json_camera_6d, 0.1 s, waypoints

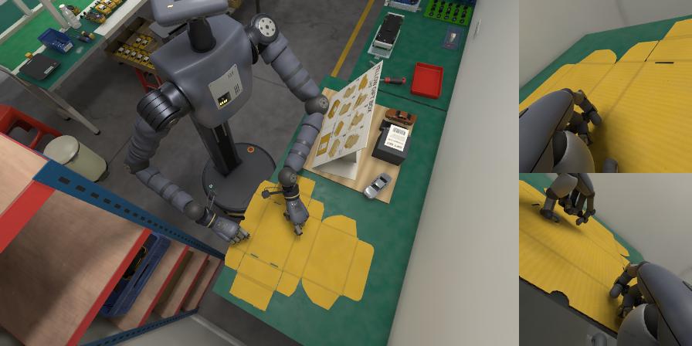R -74 255 1014, 44 54 72, 77 18 -61, 29, tips 16 16 107, 16 78 107, 6 43 75, -10 40 66, -22 39 59. L 131 218 1002, -4 64 76, -45 -69 56, 27, tips 16 -18 106, 16 -78 108, 6 -43 74, -10 -40 66, -22 -40 60. Base. Camera 1815, -6 -41 -91
{"right": {"position": [-0.074, 0.255, 1.014], "rotation": [0.455, -0.824, 0.338, 0.773, 0.177, -0.610], "gripper": 0.029, "thumb": [0.016, 0.016, 0.107], "index": [0.016, 0.078, 0.107], "middle": [0.006, 0.043, 0.075], "ring": [-0.010, 0.040, 0.066], "little": [-0.022, 0.039, 0.059]}, "left": {"position": [0.131, 0.218, 1.002], "rotation": [-0.894, 0.320, -0.313, -0.446, -0.695, 0.564], "gripper": 0.027, "thumb": [0.016, -0.018, 0.106], "index": [0.016, -0.078, 0.108], "middle": [0.006, -0.043, 0.074], "ring": [-0.010, -0.040, 0.066], "little": [-0.022, -0.040, 0.060]}, "base": [0.000, 0.000, 0.000]}

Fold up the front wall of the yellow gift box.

{"right": {"position": [-0.063, 0.262, 1.013], "rotation": [0.456, -0.823, 0.337, 0.770, 0.176, -0.613], "gripper": 0.030, "thumb": [0.016, 0.016, 0.107], "index": [0.015, 0.078, 0.107], "middle": [0.006, 0.043, 0.075], "ring": [-0.010, 0.040, 0.066], "little": [-0.021, 0.039, 0.060]}, "left": {"position": [0.133, 0.224, 1.015], "rotation": [-0.887, 0.336, -0.316, -0.460, -0.695, 0.553], "gripper": 0.029, "thumb": [0.016, -0.016, 0.107], "index": [0.016, -0.077, 0.108], "middle": [0.006, -0.043, 0.075], "ring": [-0.010, -0.040, 0.067], "little": [-0.021, -0.040, 0.060]}, "base": [0.000, 0.000, 0.000]}
